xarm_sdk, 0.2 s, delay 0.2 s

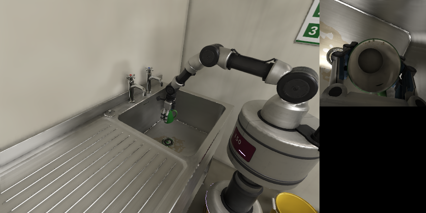R 393 -492 144, 4 -19 -98, -61 -78 13, 75. Camera 651 461 840, -18 -83 -53, -98 17 6
arm.set_servo_cartesian([392.6, -491.6, 143.6, 172.6, -8.2, -37.0])
arm.set_gripper_position(534)

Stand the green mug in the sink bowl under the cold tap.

arm.set_servo_cartesian([429.4, -524.7, 82.3, 178.0, -23.1, -47.9])
arm.set_gripper_position(464)
